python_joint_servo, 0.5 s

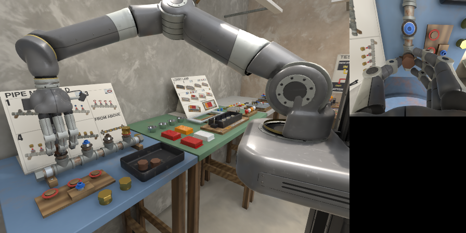R joints 11 57 55 75 -71 85 -143, 685 218 964, 0 0 -100, -96 28 0, 30, tips 0 -26 176, 30 20 177, 0 27 179, -30 20 177. Torso joints 758. Base. Camera 119 510 1199, 45 -85 -27, -88 -47 -1
arm.servo_j([0.195, 0.987, 0.964, 1.302, -1.238, 1.485, -2.496])
arm.gripper.move(0.030)
arm.move_thumb(0.000, -0.026, 0.176)
arm.move_index(0.030, 0.020, 0.177)
arm.move_middle(0.000, 0.027, 0.179)
arm.move_ring(-0.030, 0.020, 0.177)
torso.move(0.758)
base.move(0.000, 0.000, 0.000)

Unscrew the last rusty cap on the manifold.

arm.servo_j([0.123, 0.917, 0.808, 1.305, -1.071, 1.410, -2.215])
arm.gripper.move(0.044)
arm.move_thumb(0.000, -0.035, 0.175)
arm.move_index(0.030, 0.031, 0.177)
arm.move_middle(0.000, 0.035, 0.178)
arm.move_ring(-0.030, 0.031, 0.177)
